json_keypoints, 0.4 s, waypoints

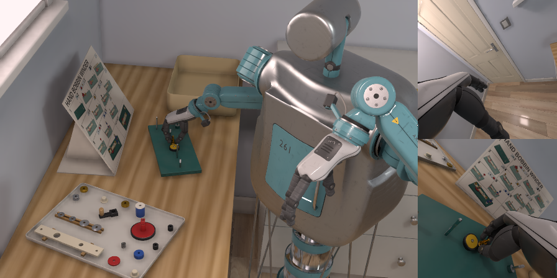R 64 -593 40, 3 -11 -99, 64 -76 11, 10, tips 15 34 124, 24 60 125, 6 59 125. L 426 267 504, 0 0 -100, -100 0 0, 96, tips 15 12 123, 21 -106 124, 4 -106 125. Base. Camera 1133 766 1188, -56 -62 -55, -76 65 5
{"right": {"points": [59.8, -580.3, 159.5, 54.3, -581.7, 38.7, 73.6, -604.9, 41.9], "thumb": [14.6, 34.1, 123.9], "index": [24.0, 60.0, 125.4], "middle": [5.7, 58.7, 124.6]}, "left": {"points": [425.8, 266.7, 623.7, 367.7, 266.5, 503.7, 483.7, 266.5, 503.6], "thumb": [15.2, 12.0, 123.1], "index": [21.2, -105.7, 124.2], "middle": [4.1, -106.2, 125.3]}, "base": [0.0, 0.0, 0.000]}

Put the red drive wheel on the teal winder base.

{"right": {"points": [61.7, -578.4, 172.4, 55.3, -579.7, 51.5, 76.0, -604.6, 55.1], "thumb": [14.6, 32.2, 124.4], "index": [24.0, 61.4, 125.5], "middle": [5.7, 60.6, 124.6]}, "left": {"points": [426.2, 266.5, 623.4, 368.1, 266.4, 503.5, 484.1, 266.5, 503.4]}, "base": [0.0, -0.1, 0.001]}
